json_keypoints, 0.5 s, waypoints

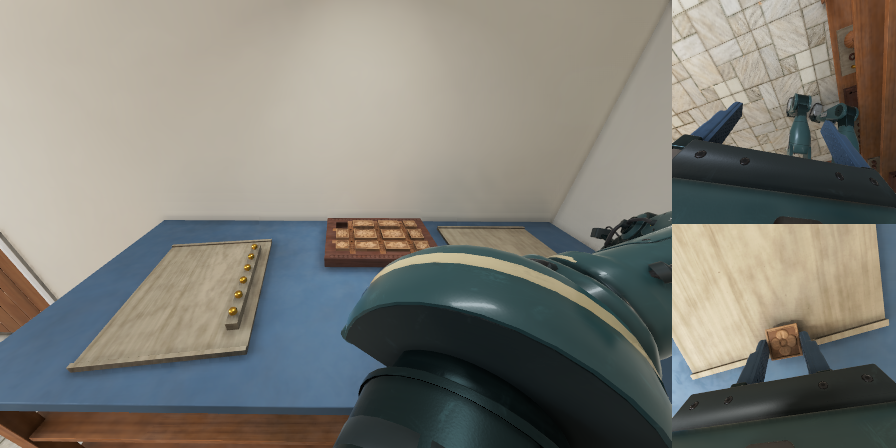R -187 -713 48, 9 -18 -98, -89 -46 0, 43. L 300 280 148, 1 1 -100, 0 -100 -1, 110. Base. Head -57 30. Camera 78 -76 472, 47 -73 -50, -84 -54 0
{"right": {"points": [-198.3, -691.8, 165.4, -159.1, -698.8, 47.8, -215.5, -728.0, 47.9]}, "left": {"points": [298.7, 279.0, 268.0, 299.8, 214.7, 147.6, 299.7, 344.7, 148.5]}, "base": [0.0, 0.0, 0.000], "head": [-0.999, 0.522]}

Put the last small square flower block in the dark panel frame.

{"right": {"points": [-198.2, -691.8, 184.4, -163.8, -701.2, 66.8, -210.7, -725.5, 66.9]}, "left": {"points": [298.7, 279.1, 268.2, 299.8, 214.9, 147.8, 299.7, 344.9, 148.6]}, "base": [-0.2, -0.1, 0.000], "head": [-0.996, 0.520]}
